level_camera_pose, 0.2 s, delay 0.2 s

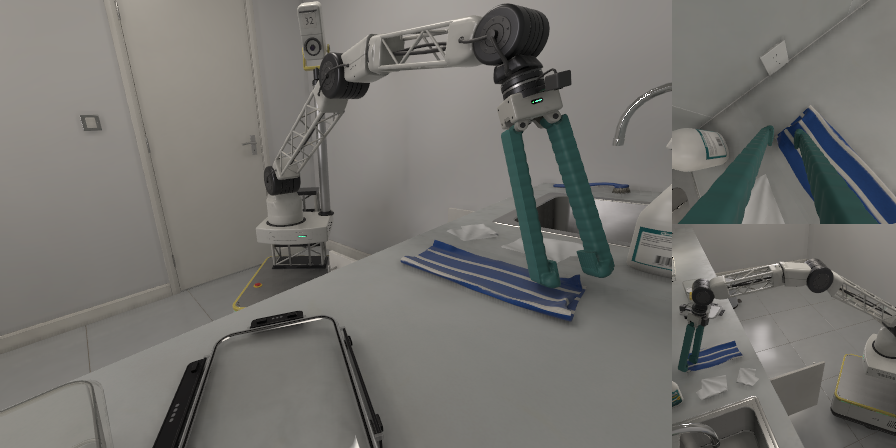R 391 246 477, 20 93 -29, -97 22 4, 54. Camera 1086, -1 30 96, 100 5 0
R598561369520593471403522504054

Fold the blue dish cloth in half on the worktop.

R607562369522593470403524503054
